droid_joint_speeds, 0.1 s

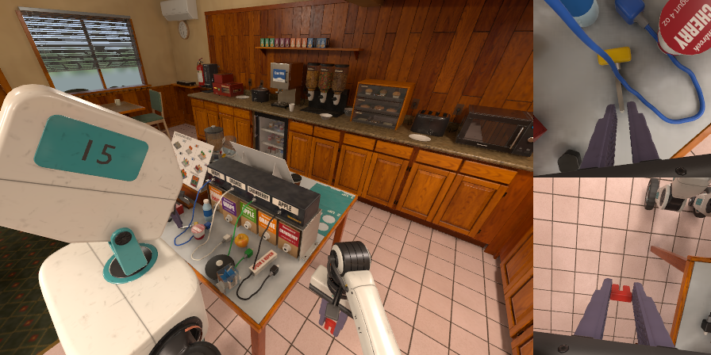R joints 96 78 -73 120 -77 109 -135, 345 -356 277, 0 0 -100, 1 100 0, 29. L joints 96 82 -120 84 -80 57 -35, 420 536 38, 14 -10 -98, -54 -84 0, 16. Torso joints 394. Base. Camera 10 -413 900, 66 54 -52, 63 -77 1

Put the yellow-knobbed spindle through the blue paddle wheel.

[0.00, 0.00, 0.00, 0.00, 0.00, 0.00, 0.01, 1.00, -0.19, -0.12, -0.04, -0.10, 0.08, -0.22, -0.03, 0.87, 0.000, 0.000, 0.000, 0.00]
